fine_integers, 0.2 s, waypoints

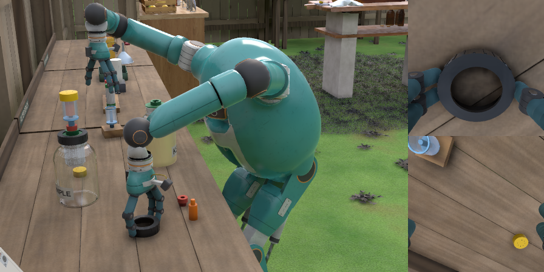R 460 -221 227, 1 0 -100, -26 97 0, 126, tips 0 -75 145, 12 74 146, -12 74 146. L 593 386 20, 1 0 -100, 87 50 1, 72, tips 0 46 146, 12 -43 147, -12 -44 147. Base. Camera 1061 1484 657, -48 -81 -33, -86 51 -2
46035,-22073,22695,-4110,31073,-13,12610,0,-7465,14511,1152,7380,14637,-1151,7390,14647,59284,38552,1971,15725,27159,90,7232,0,4599,14557,1151,-4322,14691,-1152,-4364,14693,0,0,0

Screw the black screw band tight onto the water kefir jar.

46033,-22074,22696,-4111,31073,-13,12610,0,-7542,14502,1151,7338,14630,-1152,7343,14641,59248,38468,3485,15554,27270,226,5800,0,4377,14544,1152,-4232,14688,-1152,-3970,14692,-6,9,-1
